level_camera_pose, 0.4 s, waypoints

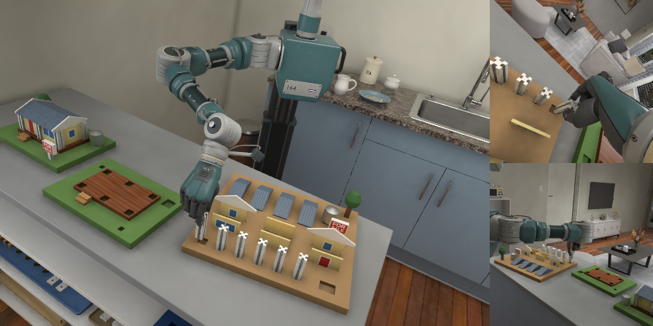R -17 583 657, -1 100 0, -33 -1 -94, 7, tips 15 30 124, 16 60 126, 7 43 71, -10 41 63, -22 39 57. Base. Camera 1538, 8 53 85, 99 -15 0
R496646414499600500467499406007t500500500i500500500m500500500r500500500l500500500 B500500500

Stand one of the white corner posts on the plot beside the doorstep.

R464640428499600500461499408003t500502499i500498499l500500501
